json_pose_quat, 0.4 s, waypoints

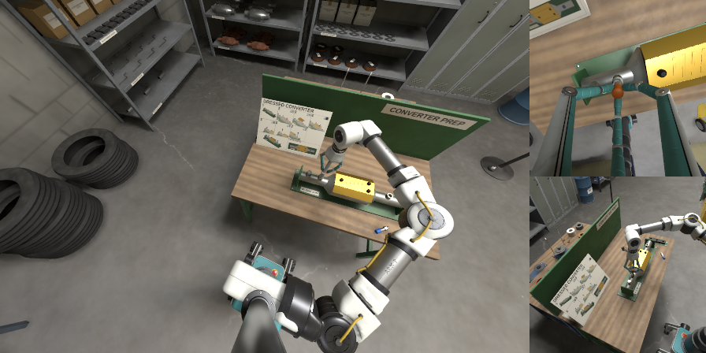R 628 -76 183, 0 0 -100, -64 -77 0, 18, tips 0 -15 199, 13 8 200, -13 8 199. Base. Camera 99 21 990, 41 19 -89, 41 -91 0
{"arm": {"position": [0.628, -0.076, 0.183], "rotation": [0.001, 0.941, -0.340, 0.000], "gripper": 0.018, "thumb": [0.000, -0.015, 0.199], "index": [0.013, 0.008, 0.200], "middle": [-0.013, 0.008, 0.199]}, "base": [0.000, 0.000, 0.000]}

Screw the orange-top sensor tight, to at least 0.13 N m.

{"arm": {"position": [0.628, -0.076, 0.181], "rotation": [0.000, 0.838, -0.546, 0.000], "gripper": 0.003, "thumb": [0.000, -0.002, 0.195], "index": [-0.001, -0.001, 0.194], "middle": [0.000, 0.000, 0.194]}}
